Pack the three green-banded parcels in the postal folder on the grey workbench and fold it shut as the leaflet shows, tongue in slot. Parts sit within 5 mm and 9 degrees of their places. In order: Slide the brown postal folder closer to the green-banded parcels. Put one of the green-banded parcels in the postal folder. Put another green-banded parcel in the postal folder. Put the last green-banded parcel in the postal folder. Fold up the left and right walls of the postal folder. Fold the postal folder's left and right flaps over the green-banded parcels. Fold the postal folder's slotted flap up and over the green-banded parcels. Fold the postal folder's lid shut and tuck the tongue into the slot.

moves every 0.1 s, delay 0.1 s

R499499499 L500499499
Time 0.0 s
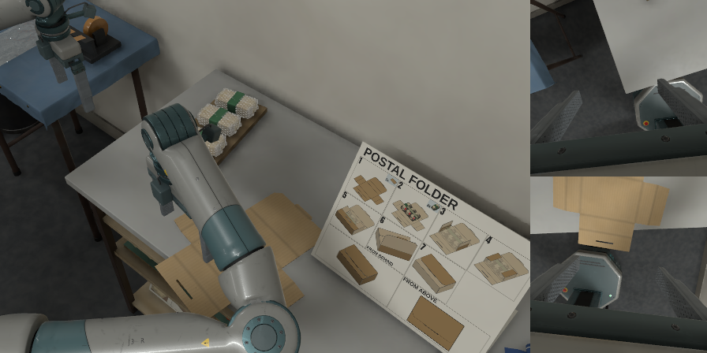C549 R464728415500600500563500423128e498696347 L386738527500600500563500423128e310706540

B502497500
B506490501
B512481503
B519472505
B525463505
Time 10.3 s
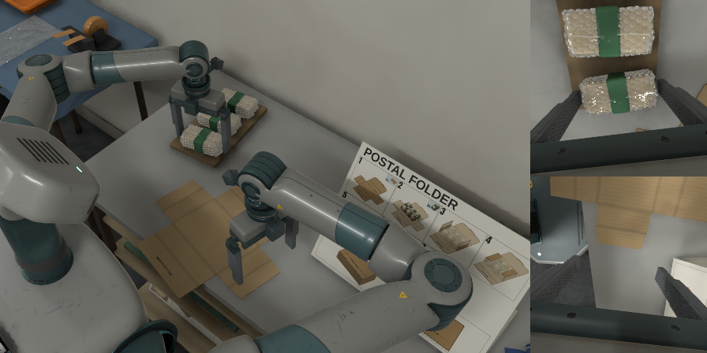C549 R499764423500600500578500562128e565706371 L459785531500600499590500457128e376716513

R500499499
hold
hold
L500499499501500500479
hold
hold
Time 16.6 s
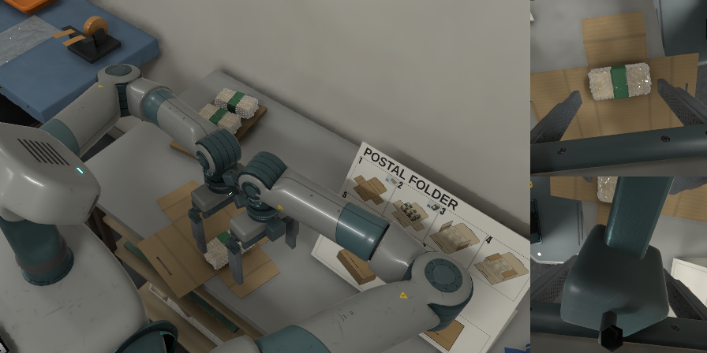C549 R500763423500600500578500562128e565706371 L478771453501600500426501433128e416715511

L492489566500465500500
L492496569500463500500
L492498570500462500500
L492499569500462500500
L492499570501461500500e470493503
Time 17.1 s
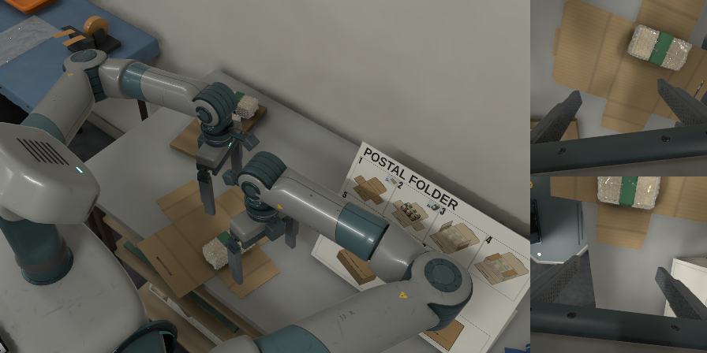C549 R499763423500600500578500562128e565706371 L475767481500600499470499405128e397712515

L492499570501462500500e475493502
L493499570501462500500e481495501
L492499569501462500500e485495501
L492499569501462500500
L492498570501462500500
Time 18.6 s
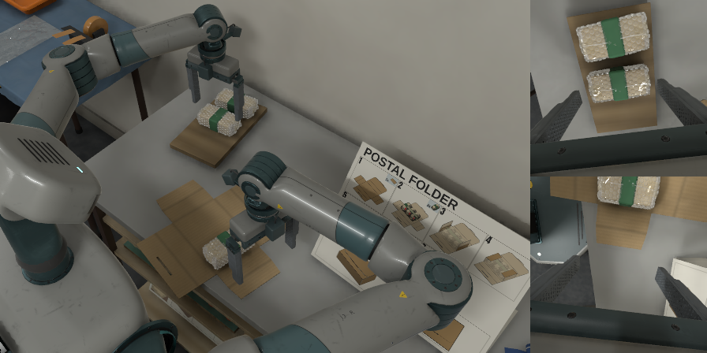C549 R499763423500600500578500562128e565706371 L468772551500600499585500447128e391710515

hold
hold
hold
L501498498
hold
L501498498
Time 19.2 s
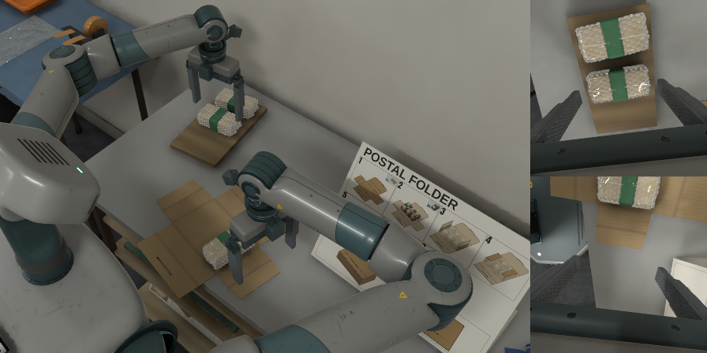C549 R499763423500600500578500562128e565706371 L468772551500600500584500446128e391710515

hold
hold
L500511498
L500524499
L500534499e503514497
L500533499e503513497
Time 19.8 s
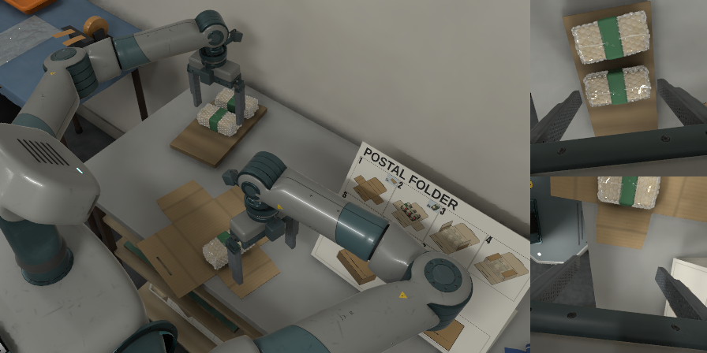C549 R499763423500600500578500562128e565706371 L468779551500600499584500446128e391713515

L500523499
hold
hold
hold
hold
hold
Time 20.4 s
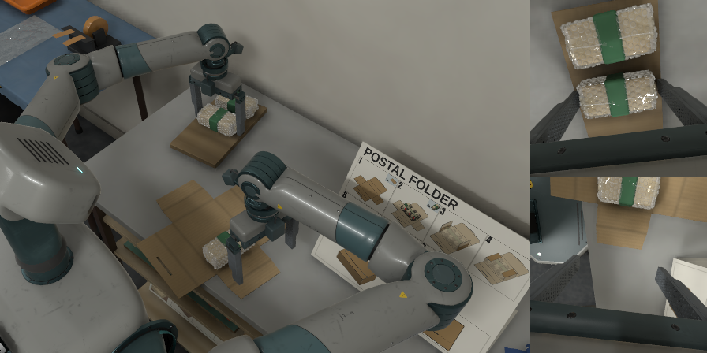C549 R499763423500600500578500562128e565706371 L468785551500600500584500446128e391715514

hold
L499498499
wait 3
L500499499501499500479
hold
hold
L500499498500500500500
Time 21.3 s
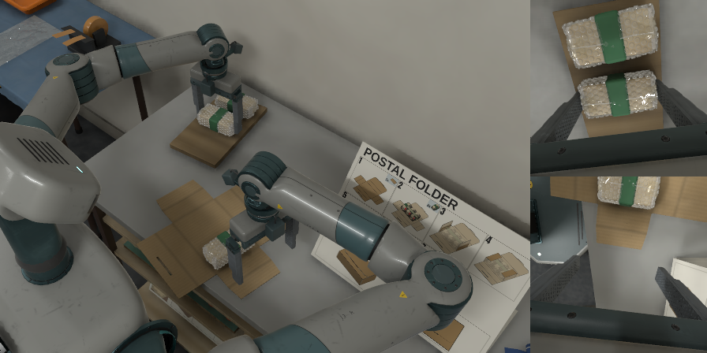C549 R499763423500600500578500562128e565706371 L468785551500600500585500447112e391715514

L500496498
L500485498
L500470497500501500500
L500455489500506500500
L500449477500513500500
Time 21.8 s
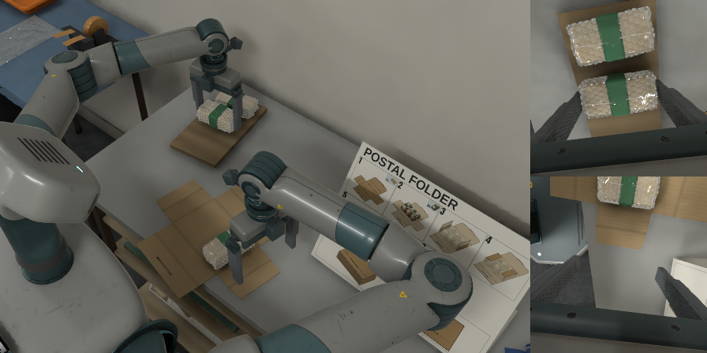C549 R499763423500600500578500562128e565706371 L468777550500600500584500445112e390712515

L500461459500524500500
L500477443500534500500e487492501
L500491433499540501500e488497500
L500496429499543501500
L500498427499543501500
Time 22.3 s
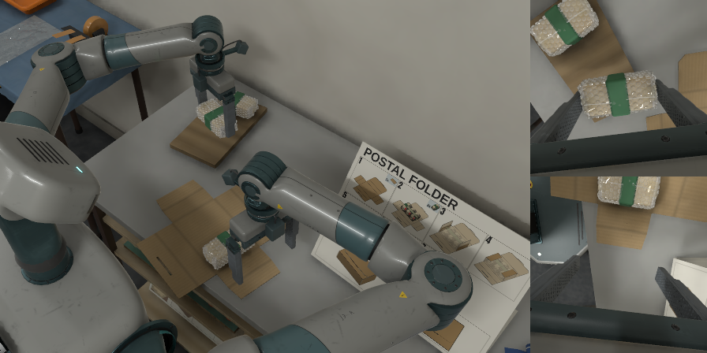C549 R499763423500600500578500562128e565706371 L469767528500600501550501413112e385709515

L501499427499543500500
L501500427499543500500
L501500427499544501500
L501500427499544501500
L501500427499543501500
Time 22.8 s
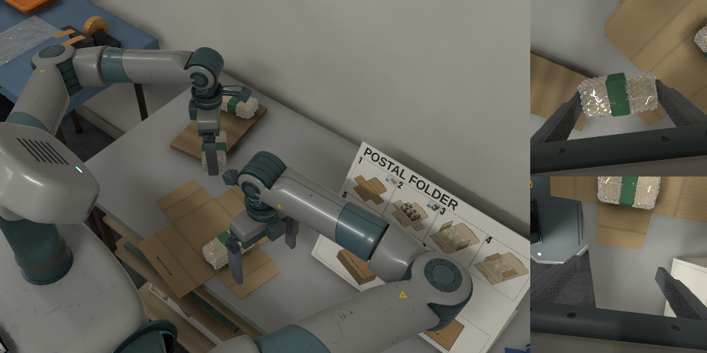C549 R499763423500600500578500562128e565706371 L469767498500600501488501401112e387710515

L500500427499543501500e527503499
L500500427499543501500
L501504429499543500500
L501509433499540500500
L500520449499530500500
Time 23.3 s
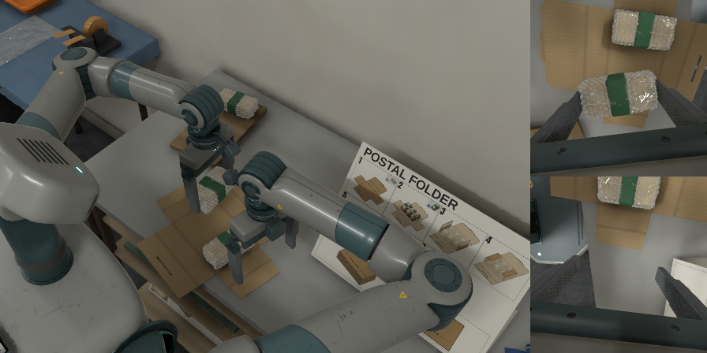C549 R499763423500600500578500562128e565706371 L469769466500600501429501430112e399713514

L500526468499518500500
L500522485
L500511494500503500500
L500503498
hold
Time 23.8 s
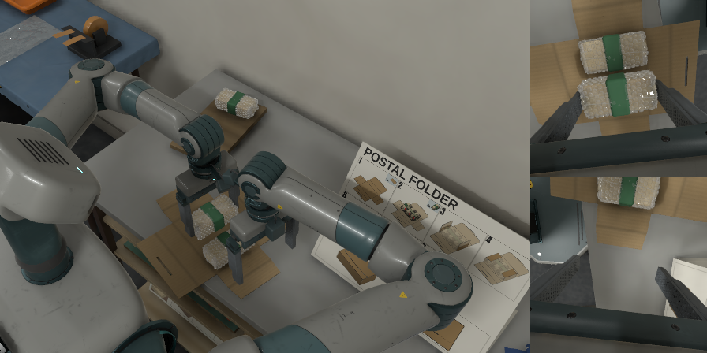C549 R499763423500600500578500562128e565706371 L469776461500600500421500438112e403718513

hold
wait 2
L499507499
L500517499
L500526499
L500529499
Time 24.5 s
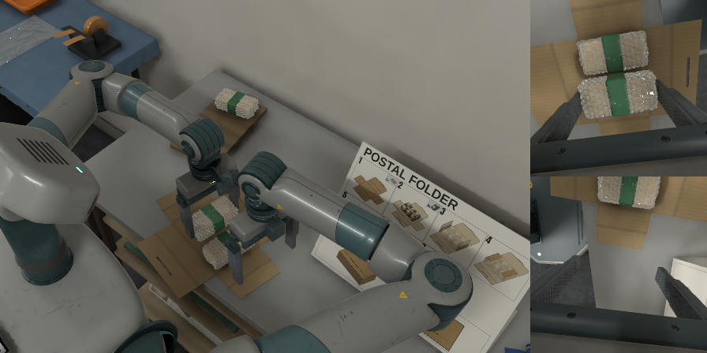C549 R499763423500600500578500562128e565706371 L469780461500600500421500438112e403721512

L500525499
L499518499
L500510499
hold
hold
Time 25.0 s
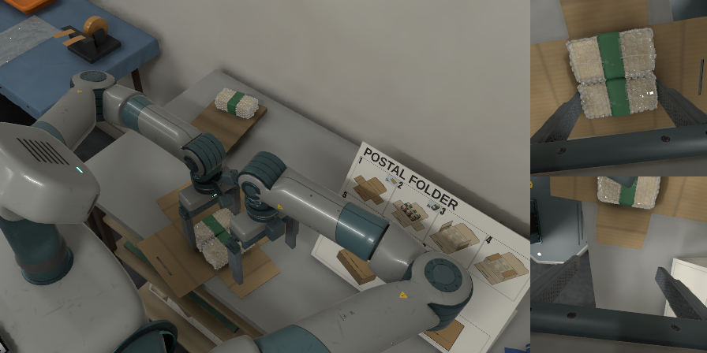C549 R499763423500600500578500562128e565706371 L469789461500600500421500438112e402725511

hold
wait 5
L500500500500500500516
hold
hold
hold
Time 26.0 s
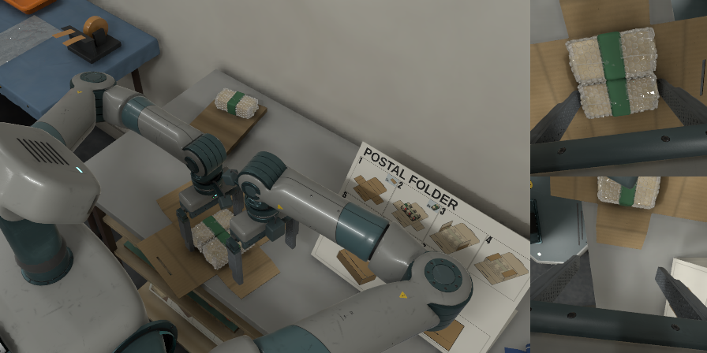C549 R499763423500600500578500562128e565706371 L469789461500600500421500438128e402726511

L500492499
L499479499
L500462500
L500448502500498500500
L501447513500492500500
L503457531500483500500
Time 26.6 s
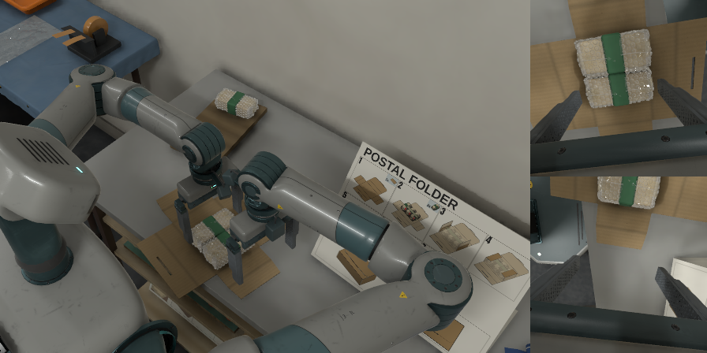C549 R499763423500600500578500562128e565706371 L469776461500600500422500437128e403717513

L504473549500474500500
L505486560500468500500
L505494565500465500500e477490503
L506497566500464500500
L506498567501464500500
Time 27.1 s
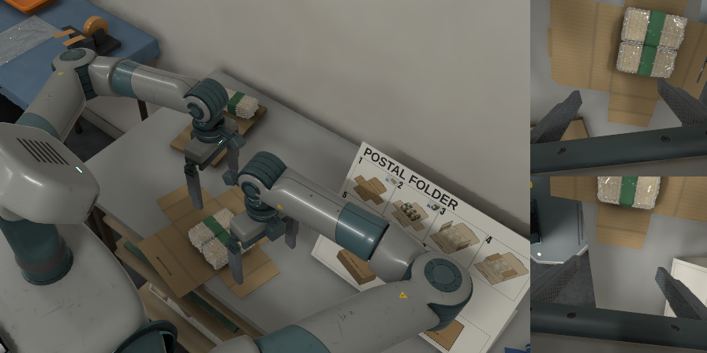C549 R499763423500600500578500562128e565706371 L472767484500600499454499411128e393711515

L506499567501464500500
L506499567501465500500
L506499567501464500500
L505499567501464500500
L506499567502464500500
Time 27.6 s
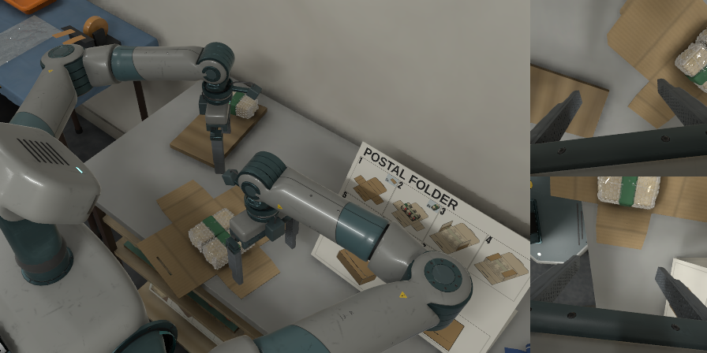C549 R499763423500600500578500562128e565706371 L474767512500600499505499400128e390710515

L506499567502465500500
L506499567502465500500e519494500
L506499567502464500500
L506499566502464500500
L507499565502464500500
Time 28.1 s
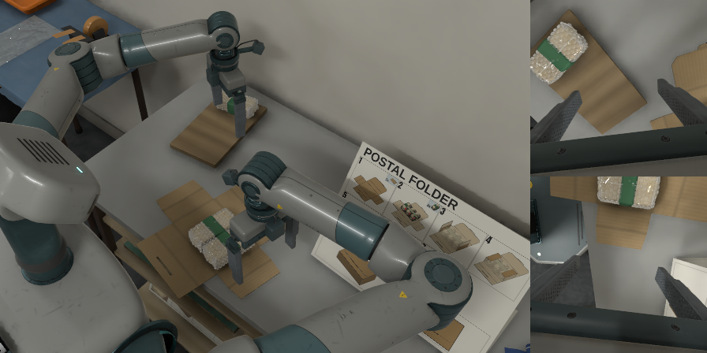C549 R499763423500600500578500562128e565706371 L477767542499600499555499416128e398708515

L507499565502465500500
L506504557502470500500
L504512541502478500500
L502516525502486500500
L501513511
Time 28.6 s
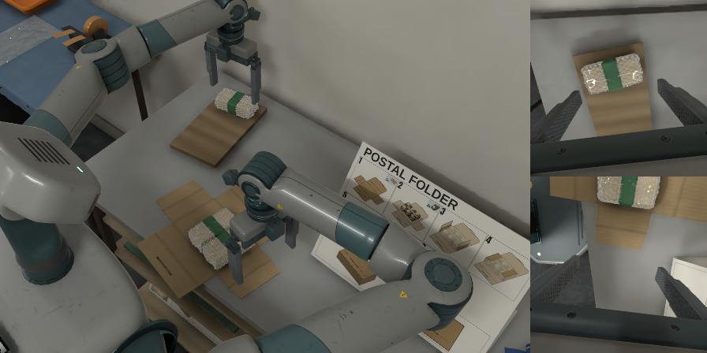C549 R500764423500600500578500562128e565706371 L479770565500600499585499448128e413706513

hold
L500501500
hold
hold
hold
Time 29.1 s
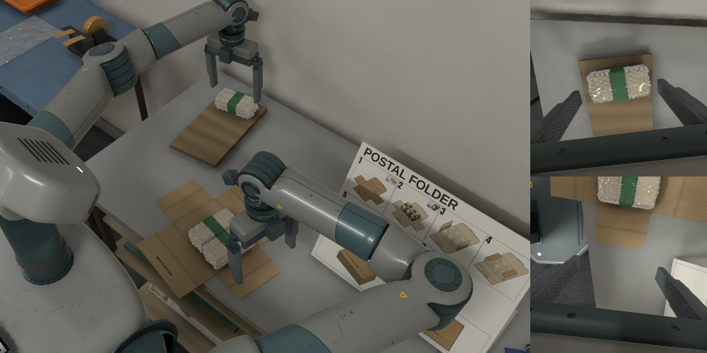C549 R499763423500600500578500562128e565706371 L480772568500600500587500451128e414707512

hold
L500498498
L500497497
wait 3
L500512499
L500525499
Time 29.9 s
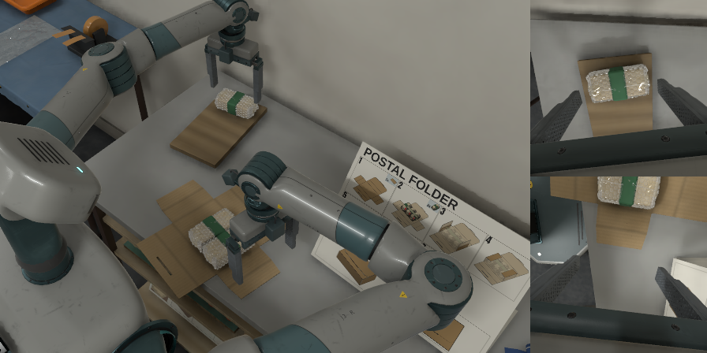C549 R499763423500600500578500562128e565706371 L480772567500600500587500451128e414707512

L500535498
L500534498
L500523498
L500511498
hold
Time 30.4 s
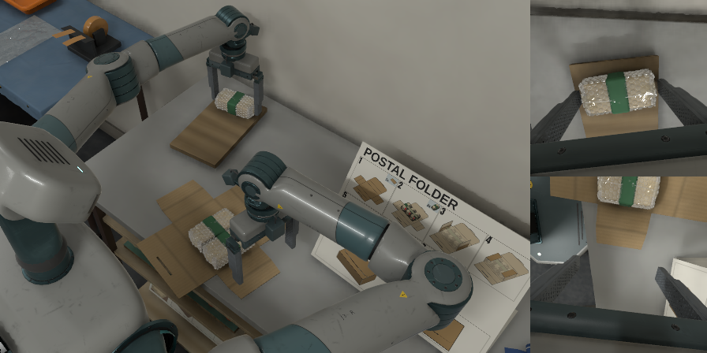C549 R499763423500600500578500562128e565706371 L480785567500600500587500451128e415714511

hold
hold
L499499499500500500479
hold
L500498498
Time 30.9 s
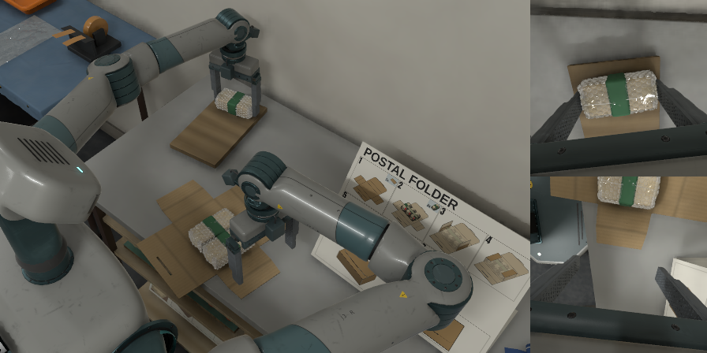C549 R499763423500600500578500562128e565706371 L480785567500600500587500451112e415714511

hold
L500491498
L500478498e502488501
L499463494500502500500e495481503
L497451486500507500500
L494454472500515500500
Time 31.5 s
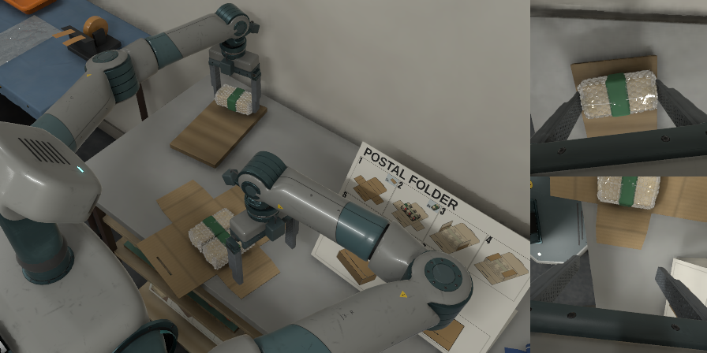C549 R499763423500600500578500562128e565706371 L480778567500600500587500450112e412709513

L490467455500525500500
L488483442499533500500
L486493434499538500500
L486498431499540501500e464504502
L485499431499540501500
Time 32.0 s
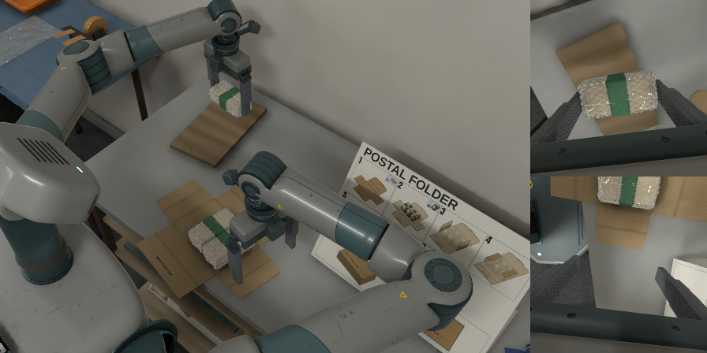C549 R499763423500600500578500562128e565706371 L476767547501600502559501419112e394708515

L486500430498540501500
L486500431498540501500
L486500431498540501500
L486499431499540501500
L486499431499540501500
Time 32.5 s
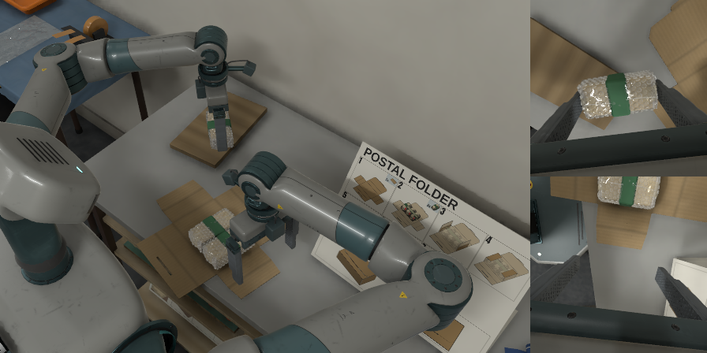C549 R499763423500600500578500562128e565706371 L470768518500600501505501400112e384709515

L486499431499540500500
L486500431499540501500e500501500
L486500431499540501500
L486502432499539501500
L487507434499538501500
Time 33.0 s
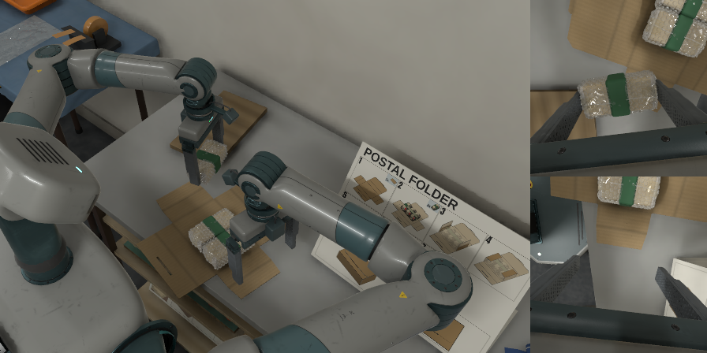C549 R499763423500600500578500562128e565706371 L463768487500600501444501417112e384710515

L489514445499532500500
L493523462499522500500
L496524479499512500500
hold
L499506496
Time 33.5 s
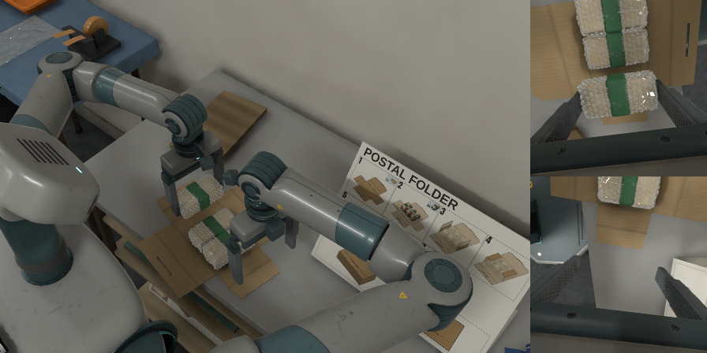C549 R499763423500600500578500562128e565706371 L460775473500600500422500438112e387716514

hold
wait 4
L500499499
hold
hold
L500508499
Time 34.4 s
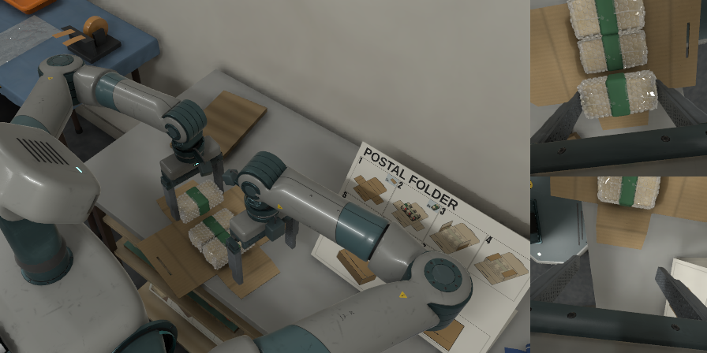C549 R499763423500600500578500562128e565706371 L460776472500600500421500438112e387716514

L500517499
L500526499
L501528500500500500500
L500525499
L500518499
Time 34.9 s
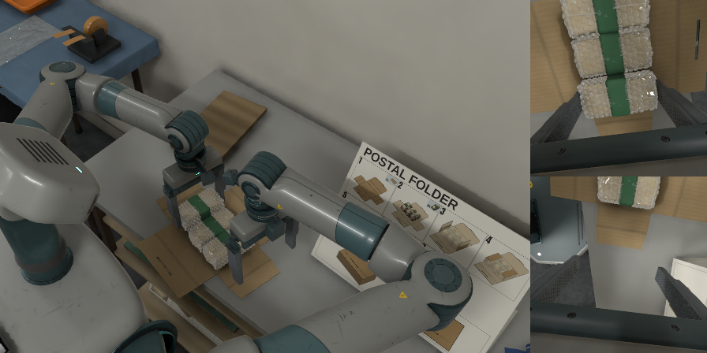C549 R499763423500600500578500562128e565706371 L460786473500600500421500438112e386721513

L500510499
hold
L500500499
hold
hold
R495505505 L500499499500500500516
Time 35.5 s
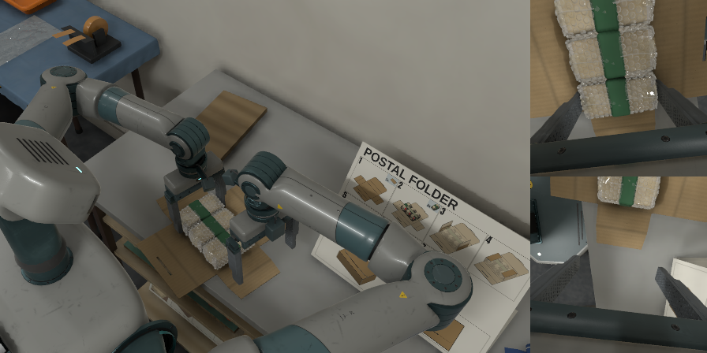C549 R499763423500600500578500562128e565706371 L460789473500600500421500438112e385723513

R489512511 L499499500
R482523518 L493498508
R480532521 L485497518
R483540518 L475495530
R488545511 L469494536
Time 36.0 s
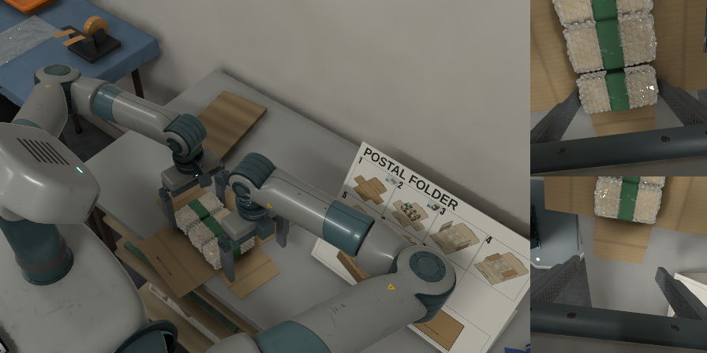C549 R493774430500600499578500562128e559713378 L456788478500600500421500438128e379721513

R494541505 L470494535
R498534501 L476495529
R500521499 L485496518
hold
R500502499
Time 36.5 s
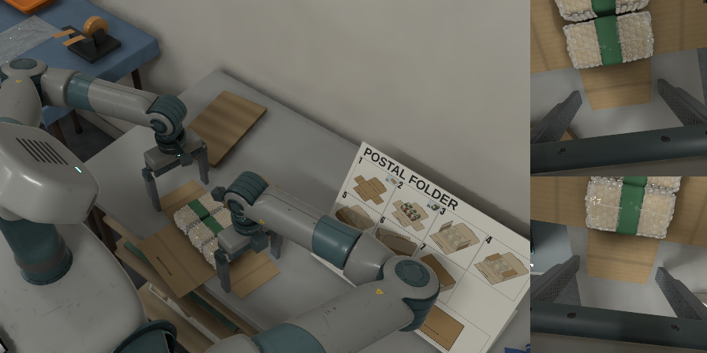C549 R492787432500600500578500562128e557721378 L447787489500600500421500439128e365716512

hold
hold
R500505499 L500505499
R500510499 L500510499
R501513499 L501513499e503503500
R501511500 L501511500
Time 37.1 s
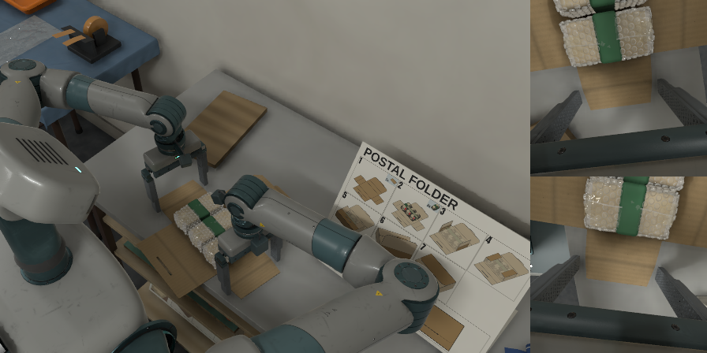C549 R492790432500600500578500562128e557723378 L447790489500600500421500438128e365717511

R500507499
L500503499
R499501498500501500500
hold
R500501498500501500487 L500500499500500500488
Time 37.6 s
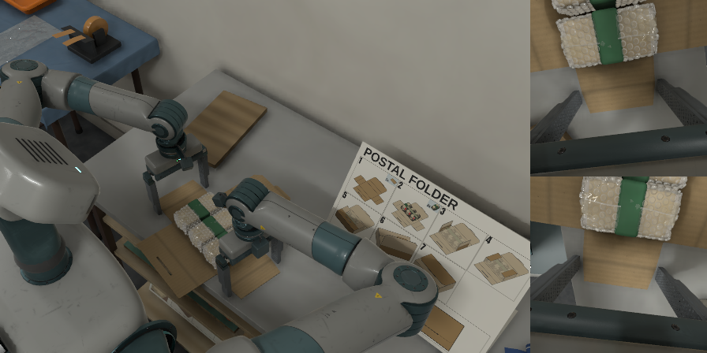C549 R492791432500600500579500562128e557724378 L447791490500600500421500438128e365717511

R500501499500500500500
hold
hold
hold
hold
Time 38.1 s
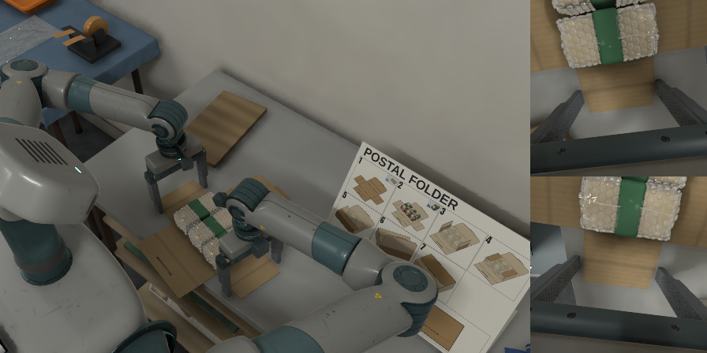C549 R492791432500600500579500562120e557724378 L447791490500600500421500438120e366717512

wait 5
R499498498 L500497498
R499494499 L500493498
R498489500 L501488497
R498484501 L502484496
R496481504 L504482493
